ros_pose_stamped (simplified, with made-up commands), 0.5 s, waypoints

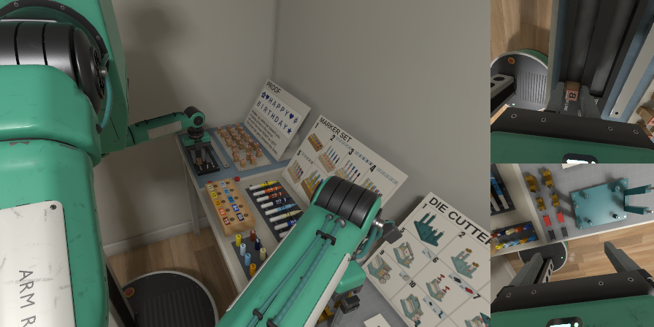R 405 -424 266, 0 0 -100, 0 -100 0, 110. L 338 383 29, 0 0 -100, 100 5 0, 29. Base. Camera 187 -626 740, 28 76 -59, 94 -34 1
right_pose: {position: {x: 0.4048, y: -0.4244, z: 0.2665}, orientation: {x: -1.000, y: 0.000, z: 0.001, w: 0.001}}
right_gripper: {position: 0.1100}
left_pose: {position: {x: 0.3383, y: 0.3825, z: 0.0294}, orientation: {x: 0.690, y: 0.724, z: -0.001, w: 0.002}}
left_gripper: {position: 0.0290}
base: {forward: 0.0000, left: 0.0000, turn_left: 0.000}

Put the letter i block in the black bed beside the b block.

right_pose: {position: {x: 0.4045, y: -0.4245, z: 0.2666}, orientation: {x: -1.000, y: 0.000, z: 0.000, w: 0.001}}
left_pose: {position: {x: 0.3579, y: 0.3919, z: 0.0619}, orientation: {x: 0.639, y: 0.769, z: 0.000, w: 0.001}}
left_gripper: {position: 0.0320}
base: {forward: 0.0000, left: -0.0002, turn_left: -0.001}
